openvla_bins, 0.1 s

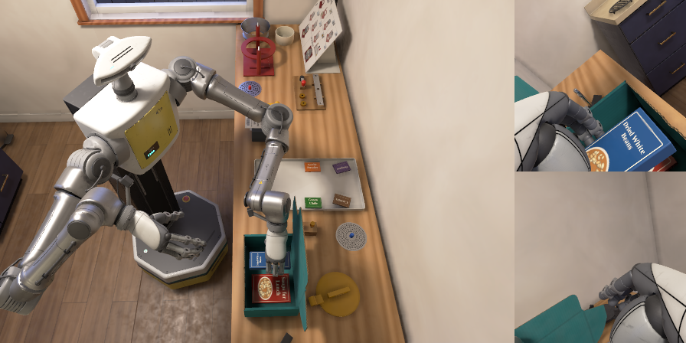R -177 151 935, 71 6 70, 52 62 -58, 104, tips 9 -10 133, 25 112 135, 7 113 135, -11 113 131. L 50 304 1218, 2 55 83, 0 -83 55, 53, tips 13 -16 134, 25 -84 135, 6 -85 135, -11 -85 131. Base. Camera 2194, 0 -55 -83

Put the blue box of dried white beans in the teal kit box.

128 128 128 128 128 128 255 128 128 128 128 128 128 128 128 128 128 128 128 129 144 129 128 128 128 93 128 128 128 128 128 128 128 128 129 128 128 128 128 128 128
